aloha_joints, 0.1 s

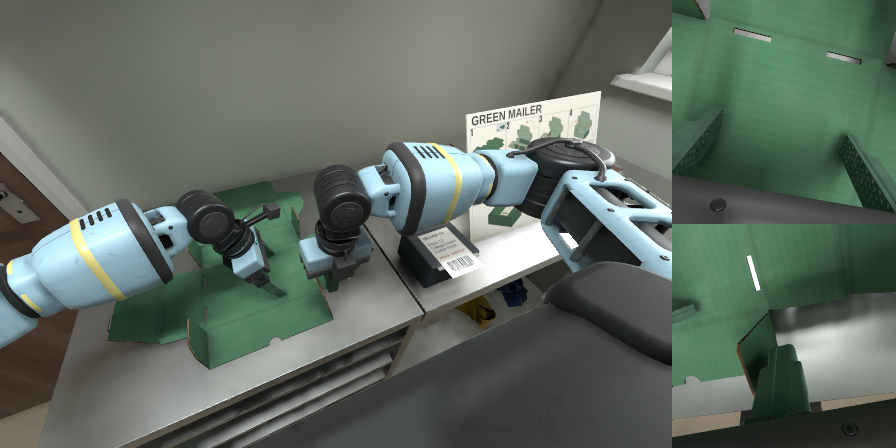R joints 101 39 -89 119 84 -85 79, 398 -125 958, 0 7 -100, 1 -100 -7, 0. L joints 96 17 -91 85 88 -64 -23, 500 -29 917, 1 -37 -93, -100 -1 0, 100. Torso joints 470. Base. Head -22 45. Camera 144 -30 1392, 66 -27 -71, -38 -93 0
[1.680, 0.298, -1.583, 1.478, 1.532, -1.126, -0.409, 0.91, 1.755, 0.678, -1.562, 2.069, 1.461, -1.482, 1.379, 0.00, 0.470, 0.000, 0.000, 0.000, -0.386, 0.787]

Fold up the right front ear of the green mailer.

[1.663, 0.290, -1.596, 1.461, 1.522, -1.115, -0.414, 0.91, 1.776, 0.711, -1.605, 2.199, 1.414, -1.525, 1.481, 0.00, 0.470, 0.000, 0.000, 0.000, -0.386, 0.786]
